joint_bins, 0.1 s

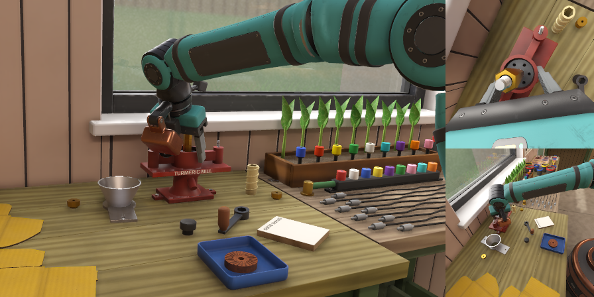R joints -24 19 84 -25 68 -106, 848 253 103, 32 -29 -90, -67 -74 0, 68. Camera -184 552 372, 91 -34 -23, -34 -94 7

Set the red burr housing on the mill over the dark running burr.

128 128 128 128 128 128 198
